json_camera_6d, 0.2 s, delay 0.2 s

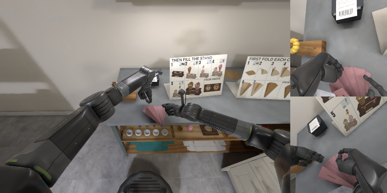R 97 83 692, -85 21 48, 46 -16 87, 0, tips 33 78 94, 29 109 121, 5 40 64, -10 38 58, -22 38 55. L 33 32 742, 32 89 32, 50 13 -86, 0, tips 15 -44 122, 24 -51 126, 5 -49 124, -10 -41 59, -22 -41 54. Base. Head 0 47. Camera 630, 0 -68 -74
{"right": {"position": [0.097, 0.083, 0.692], "rotation": [-0.263, -0.964, -0.042, 0.456, -0.162, 0.875], "gripper": 0.000, "thumb": [0.033, 0.078, 0.094], "index": [0.029, 0.109, 0.121], "middle": [0.005, 0.040, 0.064], "ring": [-0.010, 0.038, 0.058], "little": [-0.022, 0.038, 0.055]}, "left": {"position": [0.033, 0.032, 0.742], "rotation": [0.803, -0.437, 0.404, 0.500, 0.126, -0.857], "gripper": 0.000, "thumb": [0.015, -0.044, 0.122], "index": [0.024, -0.051, 0.126], "middle": [0.005, -0.049, 0.124], "ring": [-0.010, -0.041, 0.059], "little": [-0.022, -0.041, 0.054]}, "base": [0.000, 0.000, 0.000], "head": [-0.004, 0.823]}

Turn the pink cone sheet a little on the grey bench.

{"right": {"position": [0.097, 0.085, 0.694], "rotation": [-0.263, -0.964, -0.042, 0.457, -0.163, 0.874], "gripper": 0.000, "thumb": [0.033, 0.078, 0.094], "index": [0.029, 0.109, 0.121], "middle": [0.005, 0.040, 0.063], "ring": [-0.010, 0.038, 0.058], "little": [-0.021, 0.038, 0.055]}, "left": {"position": [0.032, 0.039, 0.744], "rotation": [0.803, -0.438, 0.405, 0.500, 0.125, -0.857], "gripper": 0.000, "thumb": [0.015, -0.043, 0.123], "index": [0.024, -0.050, 0.125], "middle": [0.005, -0.050, 0.125], "ring": [-0.010, -0.042, 0.060], "little": [-0.021, -0.040, 0.055]}, "base": [0.000, 0.000, 0.000], "head": [-0.003, 0.823]}
